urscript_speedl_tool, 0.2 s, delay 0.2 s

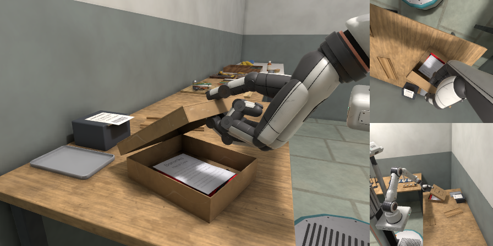R 57 108 419, -79 5 61, -1 100 -9, 4, tips 21 51 176, 34 76 178, 8 76 177, -15 60 80, -31 59 72. Base. Camera 283, 0 33 95, 100 -1 0

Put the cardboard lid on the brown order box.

speedl(in_tool([0.000, 0.046, -0.022, 0.17, -0.03, -0.13]), a=5)
rq_move(255)
set_thumb([0.000, 0.000, 0.000])
set_index([0.000, 0.000, 0.000])
set_middle([0.000, 0.000, 0.000])
set_ring([0.000, 0.000, 0.000])
set_little([0.000, 0.000, 0.000])
set_base([0.000, 0.000, 0.00])
